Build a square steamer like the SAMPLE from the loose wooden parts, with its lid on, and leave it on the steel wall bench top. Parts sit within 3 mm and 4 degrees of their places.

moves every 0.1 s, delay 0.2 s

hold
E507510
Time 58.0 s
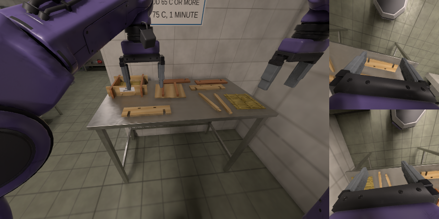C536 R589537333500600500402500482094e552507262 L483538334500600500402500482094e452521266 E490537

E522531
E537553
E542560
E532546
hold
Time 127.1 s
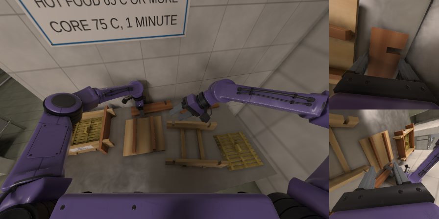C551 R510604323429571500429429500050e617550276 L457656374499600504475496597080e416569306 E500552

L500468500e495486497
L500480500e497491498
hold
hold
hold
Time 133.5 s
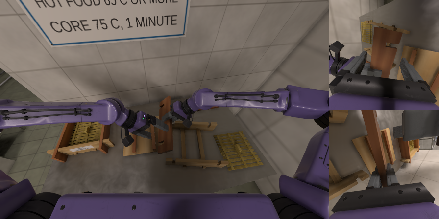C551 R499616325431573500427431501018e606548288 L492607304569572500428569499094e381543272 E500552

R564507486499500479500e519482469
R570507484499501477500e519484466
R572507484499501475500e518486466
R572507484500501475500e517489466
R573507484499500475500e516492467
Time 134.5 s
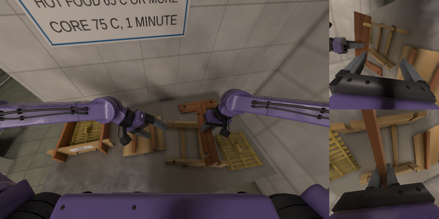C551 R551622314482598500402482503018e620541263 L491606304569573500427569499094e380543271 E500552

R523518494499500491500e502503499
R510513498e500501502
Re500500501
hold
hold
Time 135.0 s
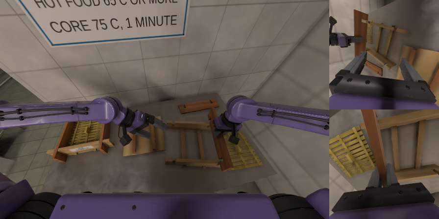C551 R565627310499600500400499504018e623543258 L491606304569573500427569499094e380543271 E500552

hold
R501505499500501499500
R502511499
R501517499
R501520500
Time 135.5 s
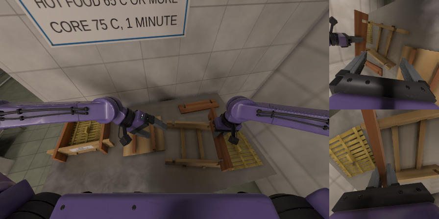C551 R565628310500600500400500504018e623543258 L491607304569573500427569499094e380543271 E500552

R500521500
R500522500e499507510
R500522500e499508510
R500522500e499508510
R500521500e498507510
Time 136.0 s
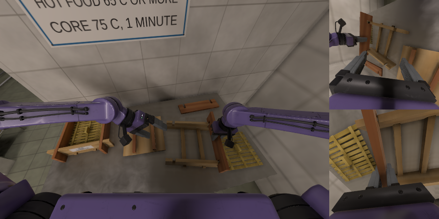C551 R565637310501600500400501504018e622544262 L491607304569573500427569499094e380543271 E500552

R500521499500500500500e497506511
R500521499e497506511
R500521499e497506511
R500519500e497506510
R500515500
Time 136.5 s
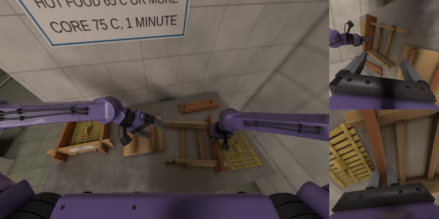C551 R565646310501600500400501505018e622547266 L491607304569573500427569499094e380543271 E500552

R500509500
hold
hold
hold
R500501499500500500522 L498498510500500500488
R500499499 L496497521500500500467
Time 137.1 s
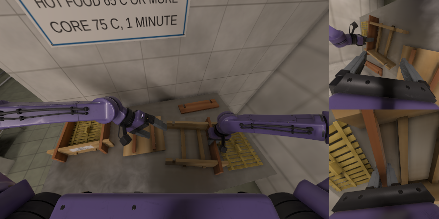C551 R565651310501600500400501504018e621548269 L491606304569573500427569499094e380543271 E500552

R500489500 L493495536500500499500
R499476501 L492493545500500498489e503512513
R499460504500499500500 L492493544
R499451508500496500513e503487482 L493494536501500498500
R497459518500489500500e497488495 L496496522
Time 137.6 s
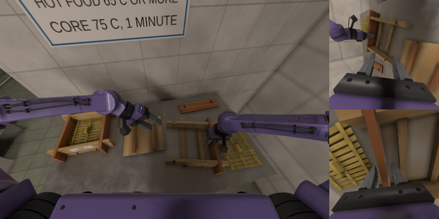C551 R565648310500600500400500504040e621547268 L489605314569572500428569499050e380545273 E500552

R495474528500483500514e491492511 L498498511
R494487537499478500500e485494524
R493493541499476500514e483497528
R493495543500476500500e483500528
R493495542501476500513
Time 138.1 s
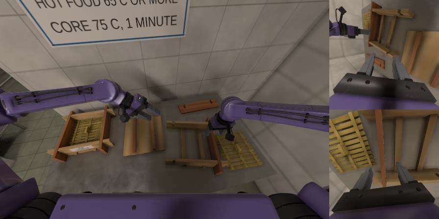C551 R564634318501600500401501488067e619543267 L487604324570571500429570500050e381547277 E500552

R493495541501476501500
R493495541501476501500
R493495542500476501500
R493495542500476500500e482508525
R493495542501476500500e482510524
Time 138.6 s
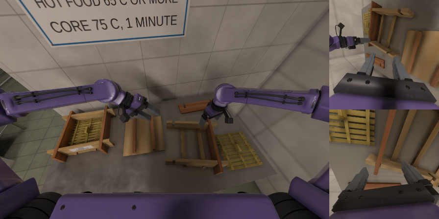C551 R561632335500600500411500455094e612543278 L487604324570571500429570500050e381547276 E500552

R493496542501476500500e482511523
R494496542501476500500e480512523
R494495542501476500500
R494495542501476500500
R493495541501476500500
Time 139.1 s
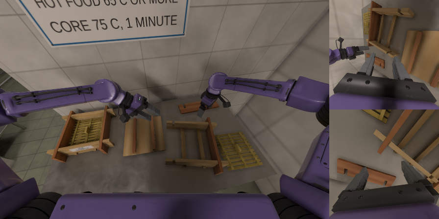C551 R558630353500600500431500428094e604547289 L487604324570571500429570500050e381547276 E500552

R493496541501476500500
R493496541501476500500
R494498540501476500500
R495501537500476500500
R496509530501476500500
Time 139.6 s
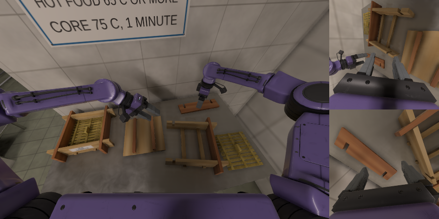C551 R556628370500600500460500408094e593552298 L487603324570571500429570500050e381547276 E500552

R497517522501476500500
R499527513501476500500e489526509
R500534507501476500500
R501540503501477500500
R501542501501478500500
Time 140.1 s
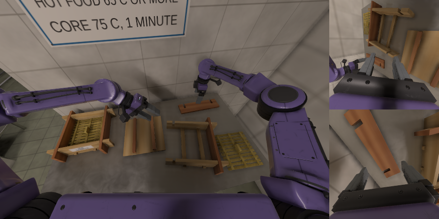C551 R554632381500600499494499400094e583561304 L487603323570571500429570500050e381547276 E500552

R500540500501483500500
R501535500
R501524500500495500500
hold
R500504500
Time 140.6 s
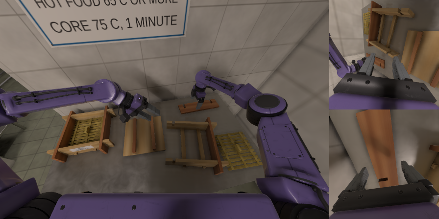C551 R554648382500600500521500402094e581571306 L487604323570571500429570500050e381547276 E500552

hold
hold
R500507500
R501514500501501499500
R502520500
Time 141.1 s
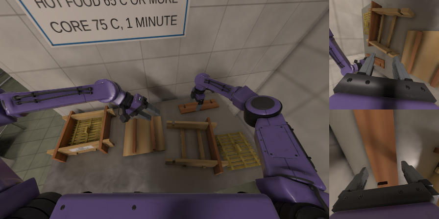C551 R554652382499600500523500403094e580573306 L487604324571571500429571500050e381547276 E500552

R502519501
R502514501
hold
hold
R500500500500501500460
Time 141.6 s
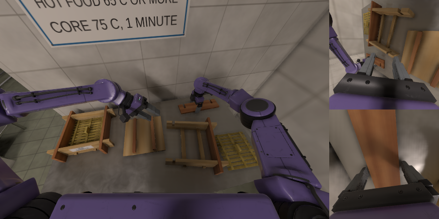C551 R554659382500600500522500402094e579576306 L487604323570571500429571500050e381547276 E500552

R500500500500501500460
R500500500500500500460
R500500500500500500490
R500498500500500500490
R500491500500500500490
R500482500
R500469500e509484498
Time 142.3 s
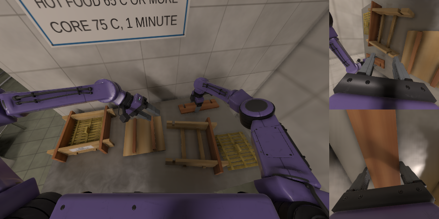C551 R555659382500600500522500402079e578576307 L487604324571571500429571500050e381547276 E500552

R500461499e511481496
R500461499
R500468499
R500480499
hold
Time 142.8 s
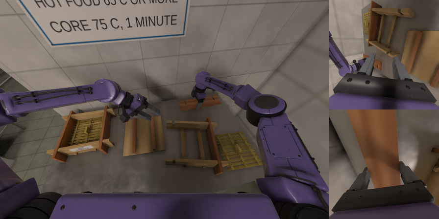C551 R554647382500600501522501402079e582570306 L487603324571571500429571500050e381547276 E500552

hold
hold
hold
R500493500499504500500 L500500497
R500487499497508499500 L500500494
R498478497494514499500
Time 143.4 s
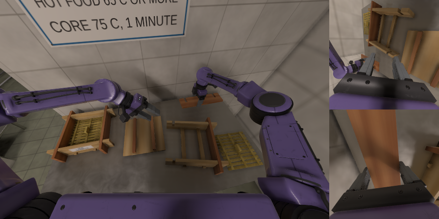C551 R554642382500600500522500402079e582567305 L487603323571571500429571500050e381547276 E500552

R496474494492517499500
R491475489491520500500
R486478485490521501500
R481484480490522502500
R477488477490522503500
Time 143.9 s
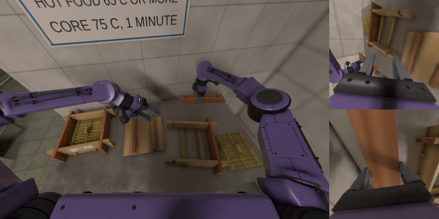C551 R553635381500600492503492400079e579565306 L487603322571571500429571500050e381547275 E500552

R475490474490522504500e506495499
R473491473490522504500e508494497
R472492473490522504500
R472492473490522504500
R472492473490522504500
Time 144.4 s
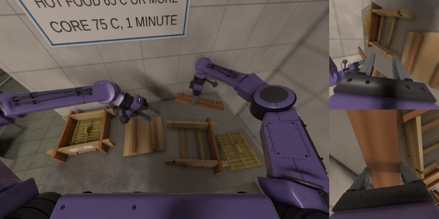C551 R544630372491598480473479406079e580561306 L487604322571571500429571500050e381547275 E500552

R472492473490522504500
R472492473490522505500
R472492473491522505500
R472492474491522506500
R471491474492522507500
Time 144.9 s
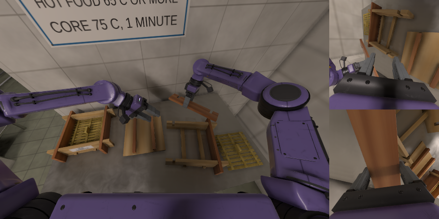C551 R533627361479594472447465423079e583557304 L487604322571571500429571500050e381547275 E500552

R471491475493522508500
R470491475495522509500e523495488
R471491476495521510500
R471490476496521510500
R471490477496522510500
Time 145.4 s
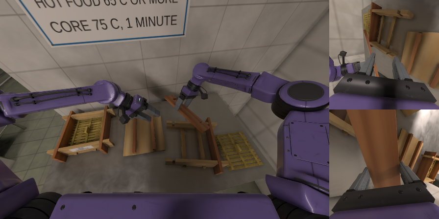C551 R521623351461588472430452447079e590553300 L487604322571571500429571500050e381547275 E500552

R471491477496522510500
R471491477496522510500
R472491477496522510500
R472491477496522510500
R474491478496521510500
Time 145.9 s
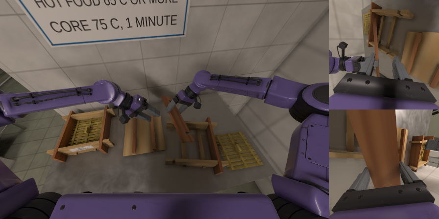C551 R509620341442580483425440473079e598551295 L487604322571571500429571500050e381547275 E500552

R477492481496518508500
R483493486497514506500e505495494
R489496491499508504500e503498497
hold
hold
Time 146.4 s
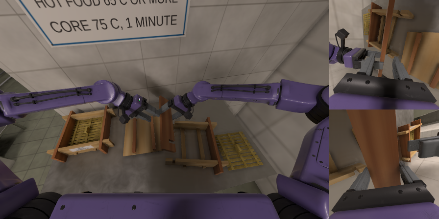C551 R499617333431572497428431497079e602547291 L487604322571571500429571500050e381547275 E500552

hold
hold
L506508499
L513516499
L522524499
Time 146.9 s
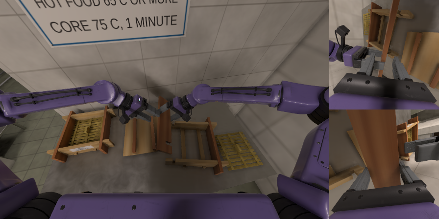C551 R497616332429571499429429499079e602547290 L487604322571571500429571500050e381547275 E500552

L527527500
L527527500
L523523499
L515515499
L507508499
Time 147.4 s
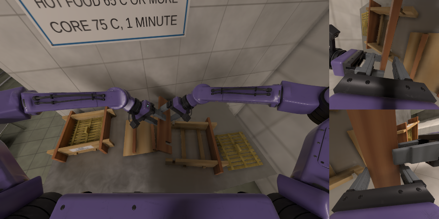C551 R497616332429571499429429499079e602547290 L495612322570571500429570500050e387546283 E500552

hold
L500500500500500500460
L500500500500500500460
L500500500500500500460
L500500500500500500482
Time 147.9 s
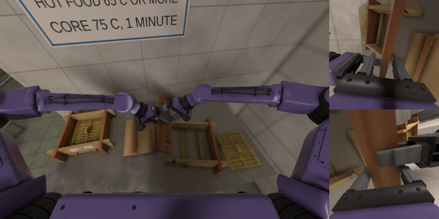C551 R498616332429571499429429499079e602547290 L499616322570571500429570500048e391546286 E500552

hold
R500499500499500500500
hold
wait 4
R500499499500500500515
hold
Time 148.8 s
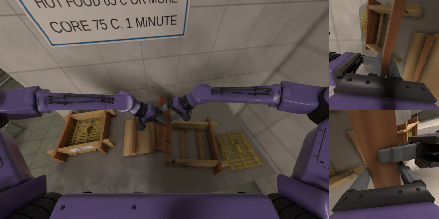C551 R497616332429571499429429500079e602547290 L499616322571571500429571499018e391546286 E500552

R500500499
hold
R504496500
R512489500
R525480499
R539475497
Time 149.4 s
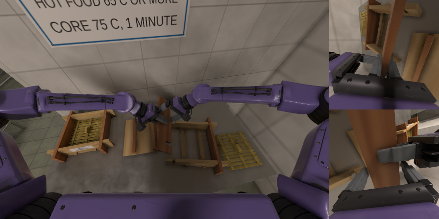C551 R498616332429571499429429499094e602547290 L499616322570571500429570500018e391546286 E500552

R551477492 L502500498500500502500
R559485488 L504502496501500506500
R563493485e542519453 L508503493501501511500e523477506
R565498484e540526450 L511505490500502517500
R566500483 L513506488500502521500
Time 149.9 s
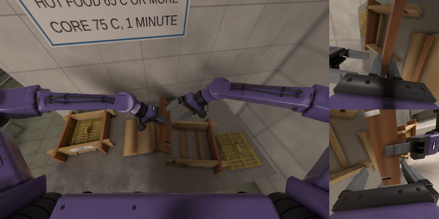C551 R514608331429571500429429500094e614547278 L500617322569572500428569499018e392545287 E500552

R566500482 L513506487500501524500
R565501482 L512506486501501524500
R565501482 L512506486501501524500
R564501482 L512506486501501524500
R564501483 L512506487500501524500
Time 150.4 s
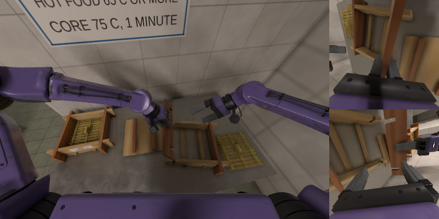C551 R540607324429570500430429500094e629559257 L504619317546589499411546501018e411529289 E500552

R558501485 L512505487500502524500e561485496
R549501487 L512504487500502524500e559491495
R534501491 L510508488500502521500e552497496
L507517492501501515500e541503499
R507500498 L503519495e527506502
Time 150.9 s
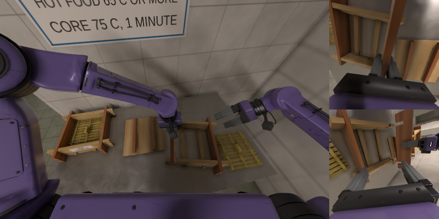C551 R565607318429570500430429500094e632577239 L509621312513599499401513503018e436520288 E500552

L501514498500500503500
hold
hold
hold
hold
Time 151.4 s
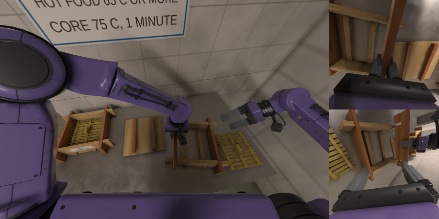C551 R570607316429571499429429500094e633579237 L511627309500600499400500504018e448522288 E500552

L499505501
L499511501501500499500
L499517501
R500500500 L499520501
L500521500
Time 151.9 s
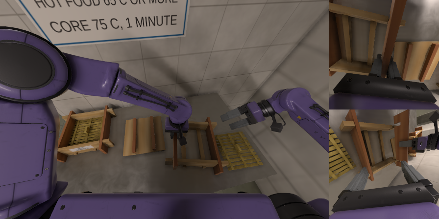C551 R570607316429571499429429500094e632579237 L511628309500600499400500504018e448522289 E500552

L500521500
L500522500
L500522500
L499522500e509511507
L499522499e508511507
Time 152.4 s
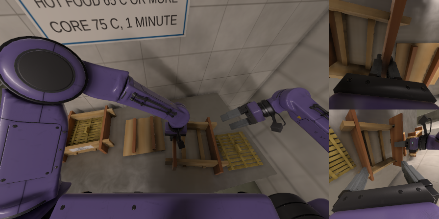C551 R570607316429571499429429500094e632579237 L511637310500600500400500504018e452526291 E500552

L500521499e508512506
L500521499e509511505
L500518500e508510504
L500515500e507508503
L500509500e505505502
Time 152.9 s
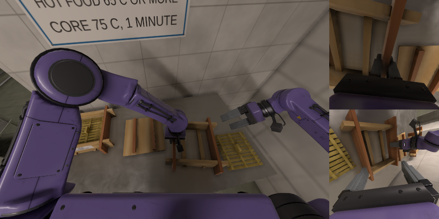C551 R570608316429571499429429500094e633579237 L511646310500600500400500504018e456530293 E500552

Le502502501
hold
hold
R506506498500500496495 L499501500500500500522
R512514495501499492485 L499499500
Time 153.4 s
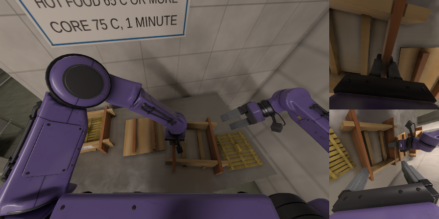C551 R570608316429571499429429499094e633579237 L511650310501600500400501504018e457532294 E500552

R521524492501498485500 L500490500
R527531489502496480490 L500477499
R531536487502496477500 L500460500
R533537486502496476490 L500449500e477476487
R534537486502496476500 L500449500e477478488
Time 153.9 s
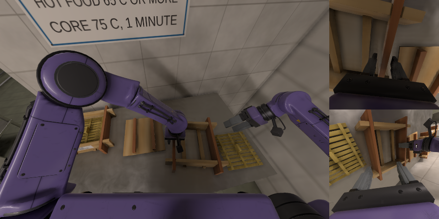C551 R576616313442581499419442497069e632581235 L511646310500600500400500504040e456531293 E500552

R535537486502496475490 L500458500e481483490
R535537487502496475500 L500474500e489490494
R535537487501496475491
R535536487501496475500 L500496500
R534536487501496476500
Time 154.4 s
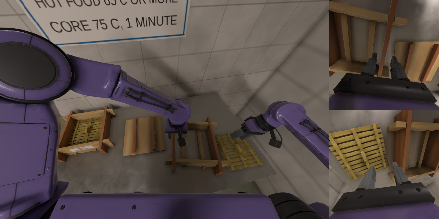C551 R591631308473596499404473490040e631586230 L511629310501600500400501504040e449523289 E500552

R525535490502496482500
R515532494501497489500
R507523497
hold
R501504500500500499500
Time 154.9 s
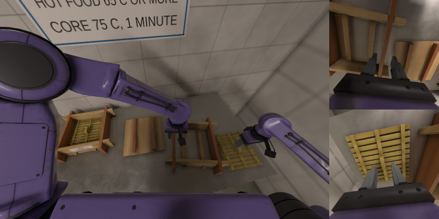C551 R601644304498600500401498485040e630589225 L511629310500600500400500504040e448522289 E500552

hold
hold
hold
R499508500
R499517500
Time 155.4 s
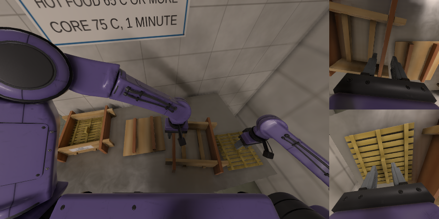C551 R602647304500600500401500485040e630589225 L511629310500600500400500504040e448522289 E500552

R500523499501501500500
R500523499
R500517499
hold
hold
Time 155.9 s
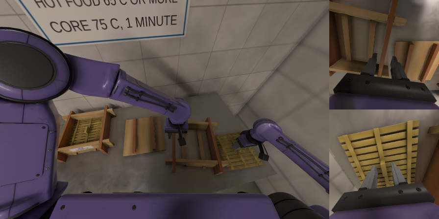C551 R602654304500600500401500486040e630589225 L511629310500600500400500504040e448522289 E500552

R500500500500500500460
hold
hold
hold
R499499500
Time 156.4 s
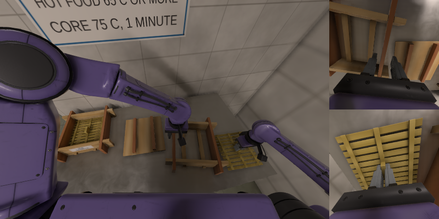C551 R602656304500600501401500486011e630589225 L511629310500600500400500504040e448522289 E500552

R499492500
R499482500
R500469500
R500461500
R500461500
R500468500
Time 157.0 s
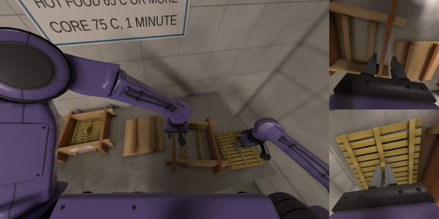C551 R602651304500600501401500486011e630589224 L511629310500600500400500504040e448522288 E500552

R500480500
hold
hold
hold
hold
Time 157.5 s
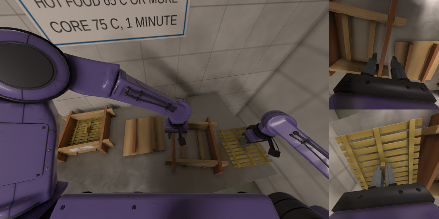C551 R602640304500600500401500486011e630587224 L511629310500600500400500504040e448522289 E500552

R499489500500501500500 L491500499
R496478500500502500500 L480500499
R482470502500503500500 L465499500
R465471503500504500500 L453499500e464491494
R449479505500505500500 L444499500e457491492
R440488506500505500500 L441500500e454492490
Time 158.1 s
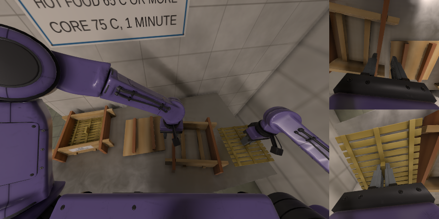C551 R599633304500600501401500488011e630586225 L504629310500600500400500504040e444521288 E500552

R436494506500505500500 L441500500e454493488
R435497505500504500500 L444500499e456495486
R434498505500504501500 L453500499e463497487
R433498505500504501500 L464500499500500501500e472499489
R433497506500505501500 L478500499
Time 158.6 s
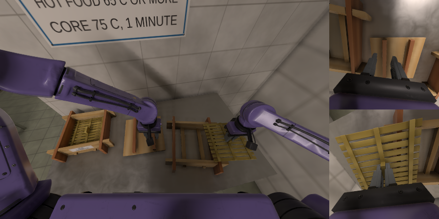C551 R575629306501600500400501495011e633572243 L481629310501600500400501504040e426518284 E500552

R434497506500505501500 L489500500
R435498506500505501500
R438501505500504501500
R452508504 L500500500
R470516503
